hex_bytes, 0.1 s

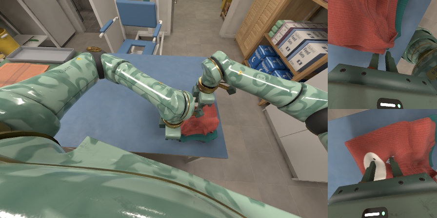R 159 433 272, 0 100 -1, -4 -1 -100, 40. L 30 441 148, 0 100 1, -3 1 -100, 18. Base. Camera 1300, 0 87 50, 100 0 0

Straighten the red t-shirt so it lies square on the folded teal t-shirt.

800800800800800800A1E7FA80E7FA800800800C99800800800
